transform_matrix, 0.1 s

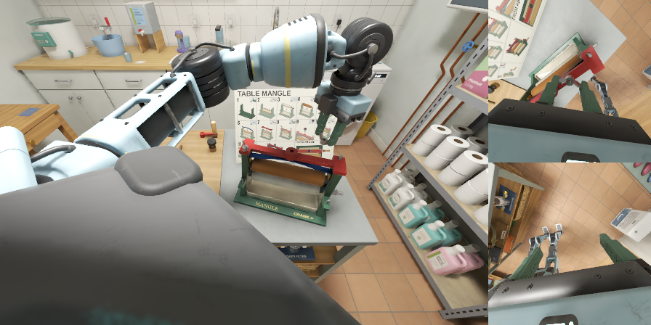R 307 -344 328, -1 0 -100, 0 -100 0, 110. L 552 173 281, -1 -1 -100, -41 -91 1, 41. Base. Head 45 46. Camera 125 57 575, 50 49 -72, 70 -71 0
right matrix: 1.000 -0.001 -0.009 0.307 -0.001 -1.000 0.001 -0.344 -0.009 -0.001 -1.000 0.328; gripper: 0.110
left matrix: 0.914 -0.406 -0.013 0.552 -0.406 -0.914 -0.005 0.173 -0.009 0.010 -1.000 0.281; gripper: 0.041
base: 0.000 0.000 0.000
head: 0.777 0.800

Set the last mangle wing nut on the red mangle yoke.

right matrix: 1.000 -0.001 -0.009 0.307 -0.001 -1.000 0.003 -0.344 -0.009 -0.003 -1.000 0.328
left matrix: 0.958 -0.288 -0.003 0.574 -0.288 -0.958 -0.003 0.138 -0.002 0.004 -1.000 0.275; gripper: 0.032
head: 0.775 0.800
